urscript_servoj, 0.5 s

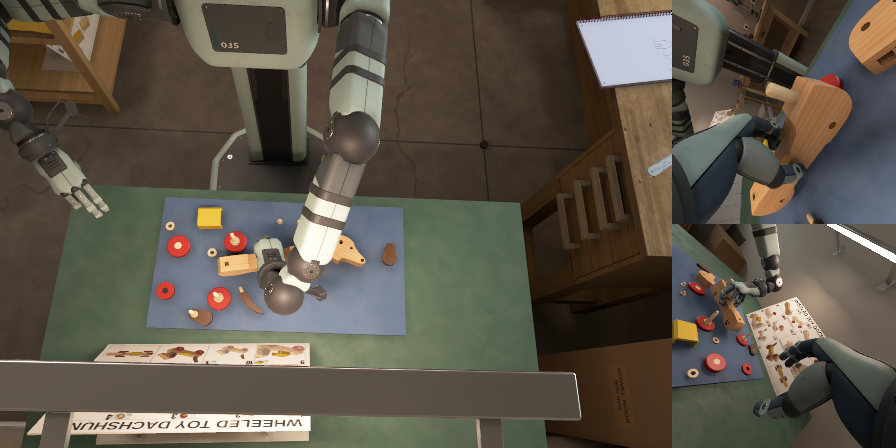R joints 151 106 42 129 51 -6 -99, 420 -288 187, 26 22 -94, 72 60 35, 62, tips 13 2 104, 20 77 105, 5 76 105, -9 34 55. L joints 97 -2 25 47 -12 -87 -151, 499 35 62, -4 -26 -96, 99 14 -8, 27, tips 13 -19 104, 20 -58 105, 5 -58 105, -8 -34 49. Torso joints 791. Base. Camera 755 123 1065, -32 6 -95, -1 100 6
servoj([2.6288, 1.8546, 0.7253, 2.2470, 0.8911, -0.1080, -1.7296]) # right
rq_move(59) # right
set_thumb([0.013, 0.002, 0.104]) # right
set_index([0.020, 0.077, 0.105]) # right
set_middle([0.005, 0.076, 0.105]) # right
set_ring([-0.009, 0.034, 0.055]) # right
servoj([1.6890, -0.0357, 0.4442, 0.8253, -0.2112, -1.5098, -2.6365]) # left
rq_move(169) # left
set_thumb([0.013, -0.019, 0.104]) # left
set_index([0.020, -0.058, 0.105]) # left
set_middle([0.005, -0.058, 0.105]) # left
set_ring([-0.008, -0.034, 0.049]) # left
set_torso([0.791])
set_base([0.000, 0.000, 0.0000])

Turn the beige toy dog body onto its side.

servoj([2.6284, 1.8555, 0.7259, 2.2469, 0.8916, -0.1082, -1.7303]) # right
rq_move(58) # right
servoj([1.7204, 0.0734, 0.6294, 0.9170, 0.0041, -1.4147, -2.2913]) # left
rq_move(217) # left
set_thumb([0.014, -0.035, 0.100]) # left
set_index([0.019, -0.049, 0.103]) # left
set_middle([0.005, -0.051, 0.102]) # left
set_ring([-0.008, -0.035, 0.047]) # left
set_base([0.000, 0.000, -0.0003])
